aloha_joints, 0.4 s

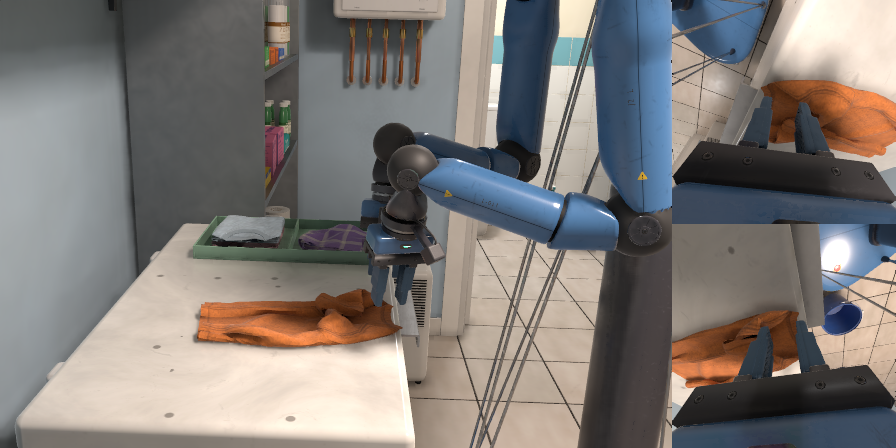R joints -35 -7 114 6 -100 -49, 340 -1 76, 5 17 -98, -100 7 -4, 31. L joints -12 -18 124 11 -97 -58, 335 122 76, 10 -21 -97, 95 32 3, 31. Torso joints 787. Base. Camera 394 1151 502, 3 -96 -29, -100 -4 2
[-0.202, -0.321, 2.161, 0.187, -1.693, -1.008, 0.33, -0.617, -0.124, 1.998, 0.111, -1.738, -0.862, 0.33, 0.787, 0.000, 0.000, 0.000]

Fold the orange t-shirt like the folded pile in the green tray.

[-0.238, -0.315, 2.122, 0.198, -1.728, -1.161, 0.33, -0.627, -0.100, 1.941, 0.141, -1.767, -1.033, 0.33, 0.787, 0.000, 0.000, 0.000]
